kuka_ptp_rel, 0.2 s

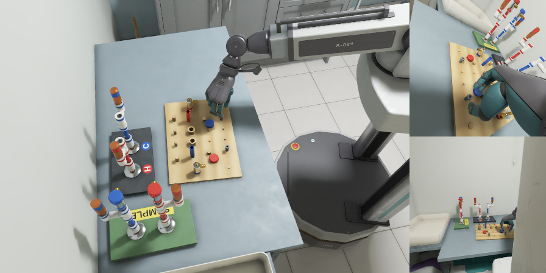R joints -1 77 35 36 -64 -76, 585 119 885, 0 -1 -100, 43 90 -1, 35, tips 15 23 122, 24 73 123, 6 73 123, -8 32 78, -18 32 70. Torso joints 702. Base. Camera 535 835 1803, 9 -54 -84, -99 -13 -2

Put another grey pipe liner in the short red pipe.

PTP_REL {A1 0.15, A2 -1.62, A3 3.4, A4 1.14, A5 1.00, A6 -1.26}
GRIP(28.5)
SET_thumb({thumb_x 0.5, thumb_y 4.5, thumb_z -0.1})
SET_index({index_x -0.5, index_y -3.3, index_z 0.0})
SET_middle({middle_x 0.7, middle_y -4.6, middle_z 0.2})
